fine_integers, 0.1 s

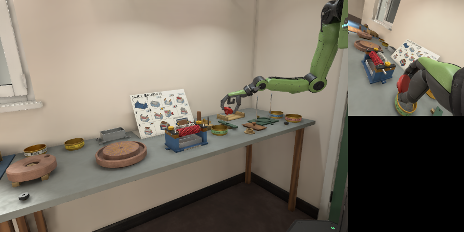R 528 -277 174, 36 6 -93, 88 -35 32, 49, tips 15 14 124, 24 78 125, 5 79 125, -11 43 56. Base. Camera 729 869 438, 10 -96 -25, -99 -9 -5
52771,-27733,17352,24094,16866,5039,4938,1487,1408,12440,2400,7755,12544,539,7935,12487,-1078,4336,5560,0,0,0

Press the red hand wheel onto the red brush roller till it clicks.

56162,-26526,16064,25678,15142,8293,3447,1666,4902,11544,2233,6002,12225,597,6211,12063,-1029,4291,5599,-4,0,-1
